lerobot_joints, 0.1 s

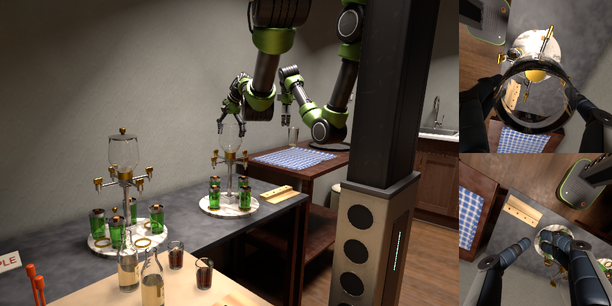R joints 19 9 125 -23 -99 -155, 474 -398 406, 0 0 -100, -58 82 0, 15, tips 0 -16 145, 12 16 147, -12 15 147. L joints -41 40 68 -32 -83 -129, 609 -163 364, 0 0 -100, 97 23 0, 99, tips 0 59 145, 12 -58 147, -12 -57 147. Torso joints 841. Base. Camera -383 845 608, 68 -69 -23, -71 -71 2
{"right_j1.pos": 18.6, "right_j2.pos": 9.3, "right_j3.pos": 124.9, "right_j4.pos": -22.6, "right_j5.pos": -99.3, "right_j6.pos": -154.7, "right_grip.pos": 12, "right_thumb_x.pos": 0.0, "right_thumb_y.pos": -16.2, "right_thumb_z.pos": 145.4, "right_index_x.pos": 11.5, "right_index_y.pos": 15.7, "right_index_z.pos": 146.9, "right_middle_x.pos": -11.5, "right_middle_y.pos": 15.4, "right_middle_z.pos": 146.8, "left_j1.pos": -41.1, "left_j2.pos": 39.8, "left_j3.pos": 68.3, "left_j4.pos": -31.7, "left_j5.pos": -83.1, "left_j6.pos": -129.0, "left_grip.pos": 79, "left_thumb_x.pos": 0.0, "left_thumb_y.pos": 59.0, "left_thumb_z.pos": 145.0, "left_index_x.pos": 11.5, "left_index_y.pos": -57.9, "left_index_z.pos": 146.7, "left_middle_x.pos": -11.5, "left_middle_y.pos": -57.0, "left_middle_z.pos": 146.7, "t1.pos": 841.0, "forward.pos": 0.0, "left.pos": 0.0, "turn_left.pos": 0.0}

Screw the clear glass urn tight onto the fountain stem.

{"right_j1.pos": 18.6, "right_j2.pos": 9.3, "right_j3.pos": 124.8, "right_j4.pos": -22.5, "right_j5.pos": -99.3, "right_j6.pos": -154.8, "right_grip.pos": 11, "right_thumb_x.pos": 0.0, "right_thumb_y.pos": -16.0, "right_thumb_z.pos": 145.4, "right_index_x.pos": 11.5, "right_index_y.pos": 15.1, "right_index_z.pos": 147.0, "right_middle_x.pos": -11.5, "right_middle_y.pos": 15.6, "right_middle_z.pos": 146.7, "left_j1.pos": -41.1, "left_j2.pos": 39.9, "left_j3.pos": 68.1, "left_j4.pos": -31.7, "left_j5.pos": -83.1, "left_j6.pos": -129.1, "left_grip.pos": 70, "left_thumb_x.pos": 0.0, "left_thumb_y.pos": 52.0, "left_thumb_z.pos": 146.0, "left_index_x.pos": 11.5, "left_index_y.pos": -52.9, "left_index_z.pos": 146.7, "left_middle_x.pos": -11.5, "left_middle_y.pos": -52.0, "left_middle_z.pos": 146.7, "t1.pos": 841.0, "forward.pos": -0.1, "left.pos": 0.1, "turn_left.pos": 0.0}
